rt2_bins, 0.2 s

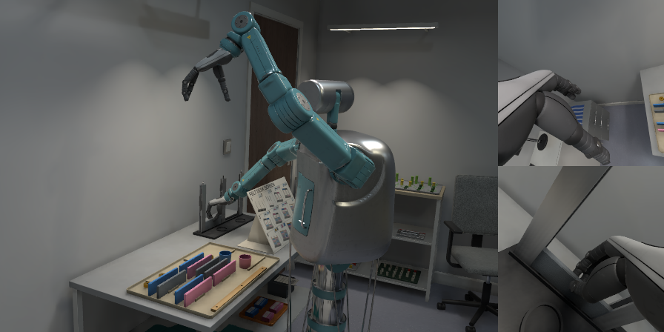R 385 -700 58, 17 -9 -98, 81 -55 19, 4, tips 16 39 123, 22 58 124, 4 57 123. L 478 184 705, 0 0 -100, -100 0 0, 96, tips 15 12 123, 21 -106 124, 4 -106 125. Base. Camera 555 1475 750, -16 -97 -18, -99 15 4

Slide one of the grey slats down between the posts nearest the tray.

0 128 128 128 128 128 128 255 128 125 130 128 130 129 128 129 129 128 128 128 128 128 128 0 128 128 128 128 128 128 128 128 128 128 128 128
